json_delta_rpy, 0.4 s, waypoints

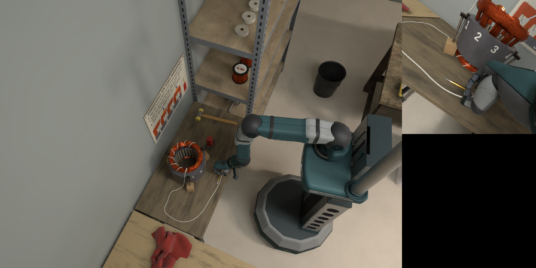R 536 72 801, 2 17 -98, 99 -13 0, 0, tips 18 34 106, 20 51 108, 6 44 67. Base. Camera 376 694 2517, 17 -44 -88, -97 -25 -6

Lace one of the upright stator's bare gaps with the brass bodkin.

{"arm": {"position": {"x": 0.2, "y": 1.0, "z": 5.5}, "rotation": {"roll": -0.1, "pitch": 0.1, "yaw": 0.0}, "thumb": {"thumb_x": 0.0, "thumb_y": 0.7, "thumb_z": -0.7}, "index": {"index_x": 0.3, "index_y": -2.2, "index_z": -1.3}, "middle": {"middle_x": 0.0, "middle_y": -0.2, "middle_z": -0.2}}}
